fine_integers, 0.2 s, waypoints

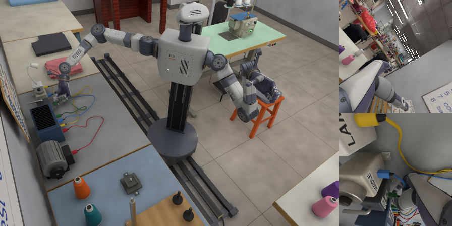R 489 -652 848, 98 17 -10, -11 10 -99, 1, tips 14 36 124, 16 59 125, 7 45 63, -10 43 56, -22 42 51. L 447 433 1268, 96 -23 13, -24 -97 1, 96, tips 15 12 123, 21 -106 124, 4 -106 125, -13 -107 122, -28 -104 102. Base. Camera 1285 243 1851, -69 -16 -71, -30 95 8
48891,-65210,84823,-12789,12116,-9571,91,1391,3588,12390,1588,5861,12550,678,4496,6327,-1012,4312,5613,-2180,4161,5133,44736,43326,126778,19423,-2248,22183,9600,1502,1198,12309,2112,-10566,12424,397,-10620,12530,-1256,-10690,12155,-2816,-10437,10222,0,0,0

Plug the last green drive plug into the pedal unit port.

49091,-65332,84858,-12776,12116,-9601,6,1691,5088,11890,1888,4161,11950,675,4497,6316,-1023,4287,5630,-2119,4074,5200,44798,43280,126771,19431,-2252,22179,9600,1502,1195,12310,2112,-10563,12425,397,-10617,12530,-1257,-10692,12153,-2816,-10436,10223,12,17,0
